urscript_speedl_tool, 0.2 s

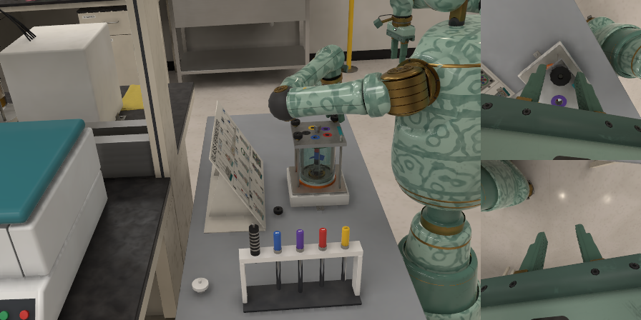R 535 640 1800, 0 100 0, -28 0 96, 44. L 267 733 1535, 13 98 11, 64 1 -77, 44. Base. Camera 982, -3 50 87, 100 6 0

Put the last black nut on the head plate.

speedl(in_tool([0.000, 0.000, 0.000, 0.00, 0.00, 0.00]), a=5) # right
rq_move(153) # right
speedl(in_tool([-0.042, 0.002, -0.118, -0.02, -0.04, 0.04]), a=5) # left
rq_move(153) # left
set_base([0.000, 0.000, 0.00])
